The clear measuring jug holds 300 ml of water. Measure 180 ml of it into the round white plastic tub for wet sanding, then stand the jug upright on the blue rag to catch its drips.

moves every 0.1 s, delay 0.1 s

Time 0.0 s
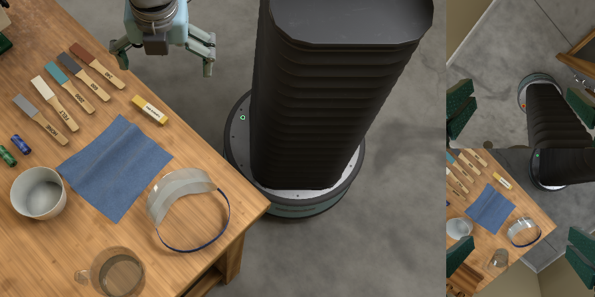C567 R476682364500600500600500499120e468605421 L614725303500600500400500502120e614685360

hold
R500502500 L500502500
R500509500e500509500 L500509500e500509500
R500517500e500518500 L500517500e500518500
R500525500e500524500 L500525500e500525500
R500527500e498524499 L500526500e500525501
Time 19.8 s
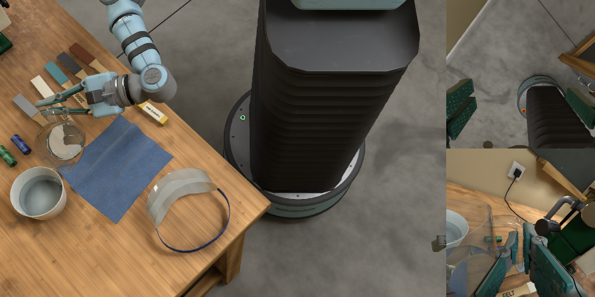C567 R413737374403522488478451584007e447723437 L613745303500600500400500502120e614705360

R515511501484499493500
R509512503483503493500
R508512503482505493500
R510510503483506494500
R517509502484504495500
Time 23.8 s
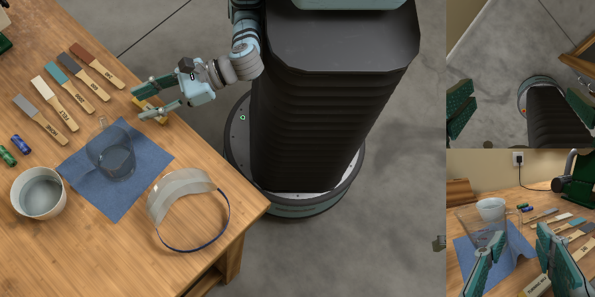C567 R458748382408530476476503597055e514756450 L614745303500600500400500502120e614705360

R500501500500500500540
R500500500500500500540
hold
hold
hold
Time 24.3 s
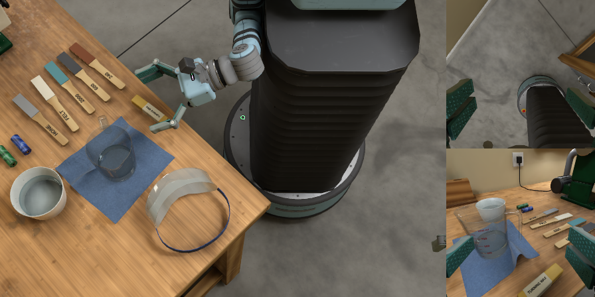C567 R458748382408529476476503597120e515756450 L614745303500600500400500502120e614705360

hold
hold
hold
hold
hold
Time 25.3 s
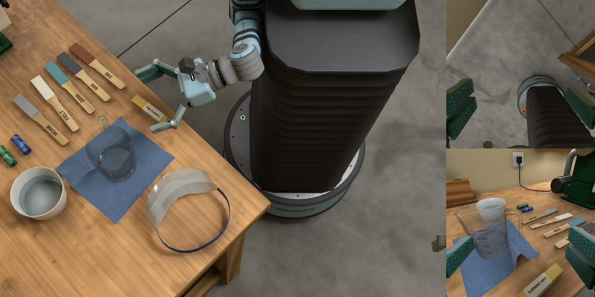C567 R458748382408529476476503597120e515756450 L614745303500600500400500502120e614705360

hold
hold
hold
hold
hold
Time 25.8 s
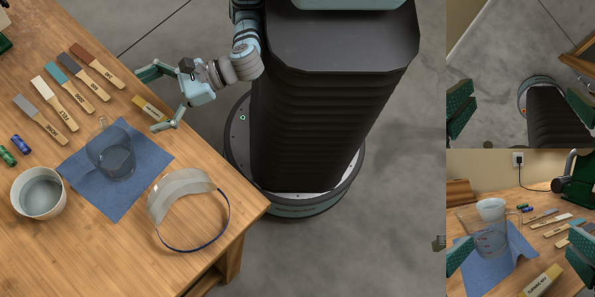C567 R458748382408529476476503597120e515756450 L614745303500600500400500502120e614705360

done
